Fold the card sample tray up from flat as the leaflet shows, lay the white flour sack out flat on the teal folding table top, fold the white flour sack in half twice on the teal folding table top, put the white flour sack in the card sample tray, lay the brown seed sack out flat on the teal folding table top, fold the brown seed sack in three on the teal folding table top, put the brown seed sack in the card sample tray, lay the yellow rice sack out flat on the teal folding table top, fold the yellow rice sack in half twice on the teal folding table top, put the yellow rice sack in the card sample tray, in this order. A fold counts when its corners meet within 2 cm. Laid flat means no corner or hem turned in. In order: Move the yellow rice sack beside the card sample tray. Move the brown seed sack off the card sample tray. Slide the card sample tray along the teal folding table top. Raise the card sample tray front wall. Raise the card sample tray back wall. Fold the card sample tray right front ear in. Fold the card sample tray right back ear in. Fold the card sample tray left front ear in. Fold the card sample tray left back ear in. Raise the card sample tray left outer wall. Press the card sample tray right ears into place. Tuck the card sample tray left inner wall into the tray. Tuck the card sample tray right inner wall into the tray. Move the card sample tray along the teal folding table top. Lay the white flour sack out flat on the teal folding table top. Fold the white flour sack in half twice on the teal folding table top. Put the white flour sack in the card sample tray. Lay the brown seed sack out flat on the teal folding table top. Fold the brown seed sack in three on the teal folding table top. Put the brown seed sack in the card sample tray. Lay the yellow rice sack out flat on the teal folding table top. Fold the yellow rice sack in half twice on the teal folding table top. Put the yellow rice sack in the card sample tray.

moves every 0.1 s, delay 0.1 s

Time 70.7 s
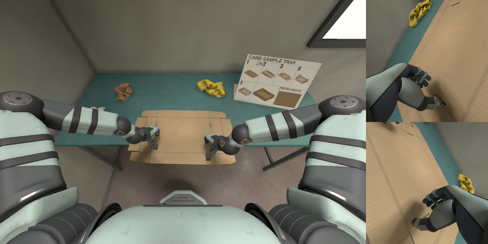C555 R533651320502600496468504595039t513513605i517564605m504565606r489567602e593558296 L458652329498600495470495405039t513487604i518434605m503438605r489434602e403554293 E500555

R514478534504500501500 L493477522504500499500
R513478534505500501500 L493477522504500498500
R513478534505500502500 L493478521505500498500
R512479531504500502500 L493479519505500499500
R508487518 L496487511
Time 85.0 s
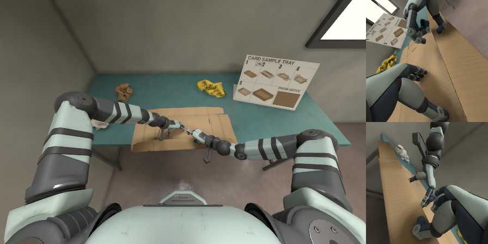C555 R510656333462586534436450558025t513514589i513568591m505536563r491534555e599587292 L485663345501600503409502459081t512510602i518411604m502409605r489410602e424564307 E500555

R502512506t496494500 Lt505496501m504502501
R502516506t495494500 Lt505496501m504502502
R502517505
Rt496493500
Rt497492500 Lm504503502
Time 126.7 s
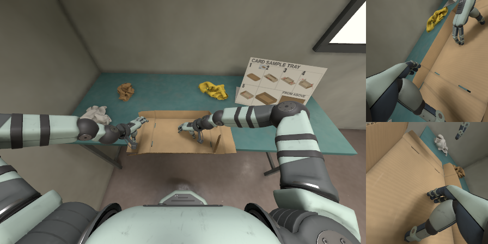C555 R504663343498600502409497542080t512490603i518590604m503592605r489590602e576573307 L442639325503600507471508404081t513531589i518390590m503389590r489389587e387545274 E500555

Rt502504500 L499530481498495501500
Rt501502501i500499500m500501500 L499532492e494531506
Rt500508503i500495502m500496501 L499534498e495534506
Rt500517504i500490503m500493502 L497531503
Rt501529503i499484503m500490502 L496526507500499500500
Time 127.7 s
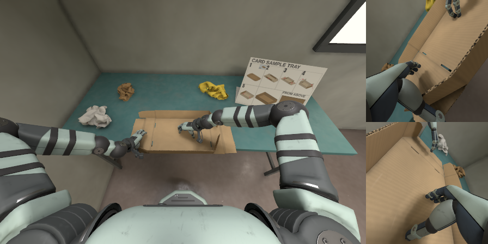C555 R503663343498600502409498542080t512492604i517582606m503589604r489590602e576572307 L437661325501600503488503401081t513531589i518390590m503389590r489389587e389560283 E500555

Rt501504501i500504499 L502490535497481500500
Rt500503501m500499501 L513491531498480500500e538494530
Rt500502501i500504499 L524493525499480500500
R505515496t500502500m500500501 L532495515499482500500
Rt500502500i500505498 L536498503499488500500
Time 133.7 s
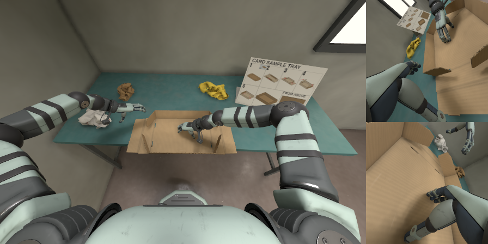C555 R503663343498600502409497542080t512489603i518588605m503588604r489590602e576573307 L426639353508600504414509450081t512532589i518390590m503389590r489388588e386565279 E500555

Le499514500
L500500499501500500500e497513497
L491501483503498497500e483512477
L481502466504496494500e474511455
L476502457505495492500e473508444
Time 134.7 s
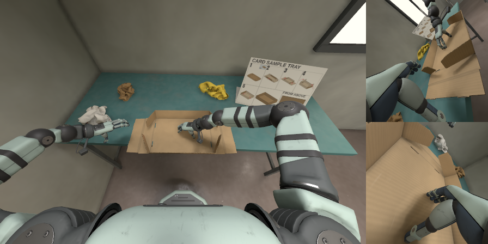C555 R504663343498600502409497542080t512489603i518588605m503588604r489590602e576573307 L411640324525595519424532443081t512532589i518390590m503389590r489389588e372575243 E500555

L479512464505499491500
L482521472505504491500
L486529483505508491500
L491532492504511492500
L493533496504512493500
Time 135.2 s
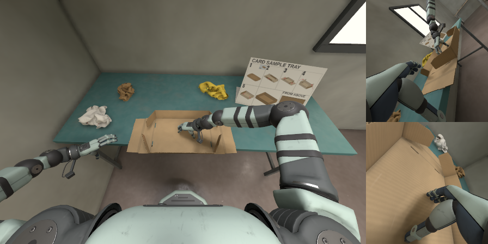C555 R504663343498600502410497542080t512490603i518588604m503588604r489590602e576573307 L402650309542587527428550452081t512532589i518390590m503389590r489389588e372575232 E500555

L496532497503509495500
L499531497503507497500
L503532498502505497500
L507534499
L508536499
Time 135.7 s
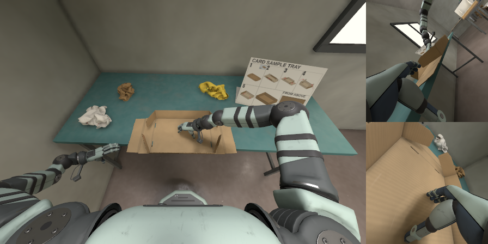C555 R504663343498600502409497542080t512489603i518588605m503588604r489590602e576573307 L401668307552582523426557465081t512532589i518390590m503389590r489389588e375589251 E500555

L508537500501500500500
L512531500
L519517500
L524504500
L527500500
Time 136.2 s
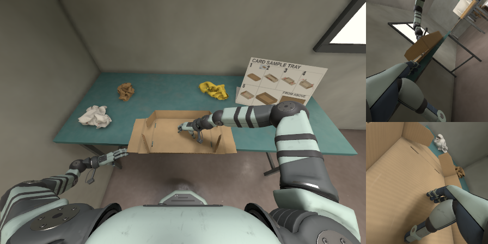C555 R504663343498600502410497543080t512489603i518588605m503588604r489590602e576573307 L407682307552582524426558466081t512532589i518390590m502391591r489389588e383606255 E500555

L531500500m502498500
Rt502502501 L527499500
L524497499
L519493499e495486501
L514488500
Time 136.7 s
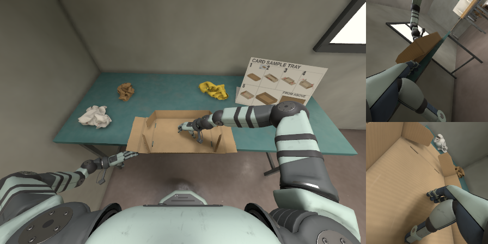C555 R504663343498600502410497543080t511489603i518588604m503587604r489590602e576573307 L422682306552582524426558466081t512532589i518390590m504389591r489389588e381599260 E500555

L510484501499501501500
L507483503499503502500
L505482505498505504500m499499499
L505483507498506506500
L505483509498506507500
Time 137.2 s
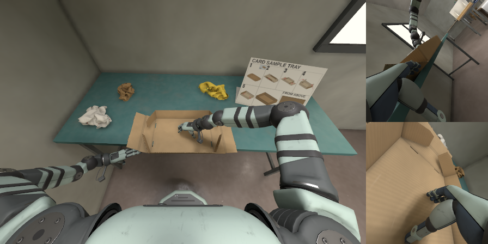C555 R504663343498600502410497543080t511489603i518588604m503587604r489590602e576573307 L426674307550584520422554469081t512532589i518390590m504390592r489389588e377589259 E500555

L504484511497507507500m499498498
L504485514497508508500m499497497
L505486515497508509500m499496497
L506487515498508509500m499495497
L505487516498509508500m499495497
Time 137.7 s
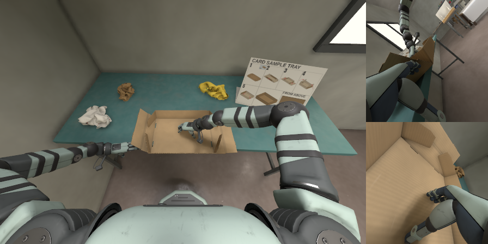C555 R504663343498600502410497543080t511489603i518588604m503587604r489590602e576573307 L427666313539591510412541478081t512532589i518390590m504392592r489389588e377578263 E500555

L506488516498509508500m499495497
L507490517499509508500m499495497
L508491517499509508500
L508491517499508507500m498496498
L509492517499508507500m498496498
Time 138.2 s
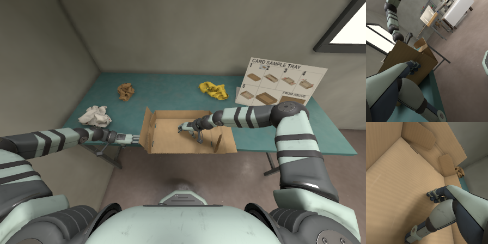C555 R504663343498600502410497543080t511489603i518588604m503587604r489590602e576573307 L430661321527596503404527493081t512532589i518390590m504389590r489389588e382570273 E500555

L508493515499507506500
L505496509499504504500
Lm499497498
hold
Lm499498499
L497501501
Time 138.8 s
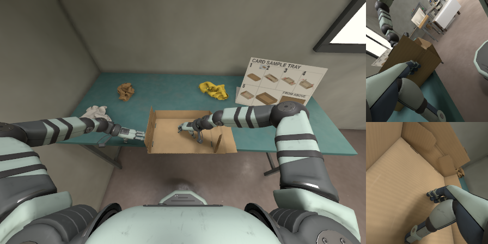C555 R504663343498600502410497543080t511489603i518588604m503587604r489590602e576573307 L431659325521598500402521500081t512532589i518390590m503388590r489389588e387566280 E500555

L488505501500500498500m499499499
L481509502
L476509502500500498500
L474506502500500498500m499500500
L471502502
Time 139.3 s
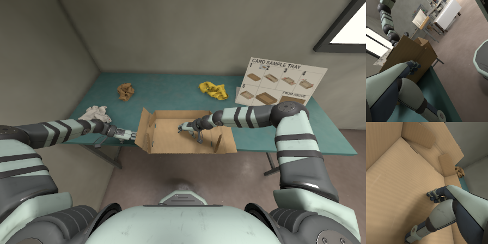C555 R504663343498600502410497543080t511489603i518588604m503587604r489590602e576573307 L423662325524597500403524501081t512532589i518390590m503388590r489389588e386570280 E500555

L468499503m500501501
L468498503m501501501
L468498503500500499500m501501501
L467498503
L473499502
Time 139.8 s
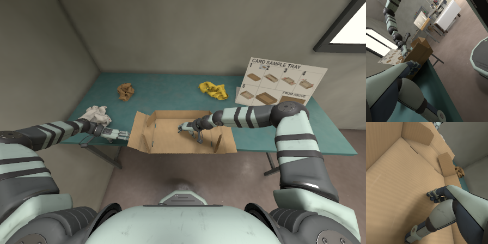C555 R504663343498600502410497543080t511489603i518588604m503587604r489590602e576573307 L406661326526597500403526501081t512532589i518390590m503389590r489389588e385574278 E500555

L486499501
L497500500
hold
hold
hold
R505494495
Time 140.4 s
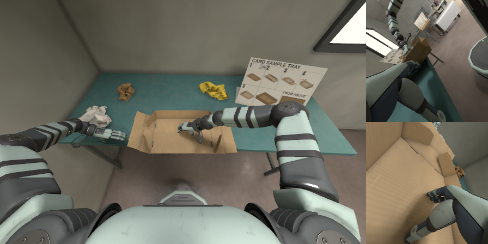C555 R504663343498600502410497543080t511489603i518588604m503587604r489590602e576573307 L399661327526597500403526500081t512532589i518390590m503389591r489389588e385576278 E500555

R505473495
R502455499e508471495
R504452498500501500500t500499500i500501500
R511462498502507503500
R519473500504514506500
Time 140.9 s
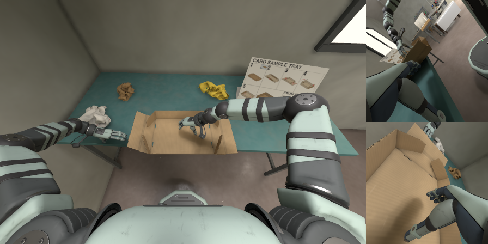C555 R505648341500600500410500543080t513490604i518589604m503589605r489590602e581562303 L399661326526597500403526500081t512532589i518390590m503389591r489389588e385576276 E500555

R526485501506520509500
R530493502507523511500
R532495502507523512500
R532495501507524512500
R530495501507524512500e528520475
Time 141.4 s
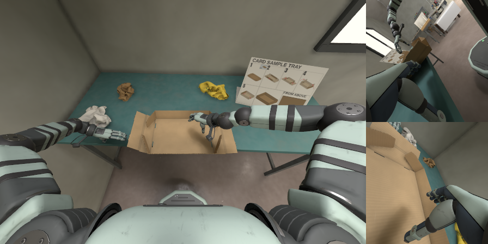C555 R518640343485598514433480571080t513490603i518588605m503589605r489590602e599562292 L399661326526597500403526500081t512532589i518390590m503389591r489389588e385576277 E500555

R530495502507523511500e523521477
R530495502507524511500e521520477
R530495502507524512500
R530496502507524512500
R528496502507522510500
